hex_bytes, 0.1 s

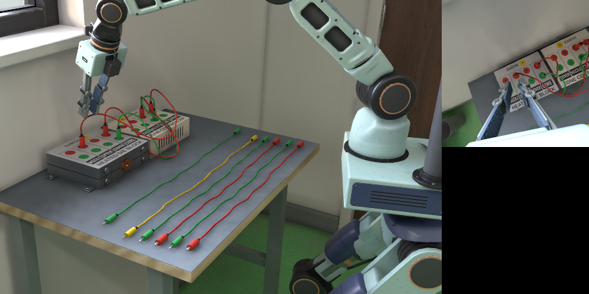R -303 461 1265, -29 92 26, 64 -2 77, 21. Base. Camera 640, 1 40 92, 100 -3 0

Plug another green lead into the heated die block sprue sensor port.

7ED7FD7F580D7DA814D99800800800
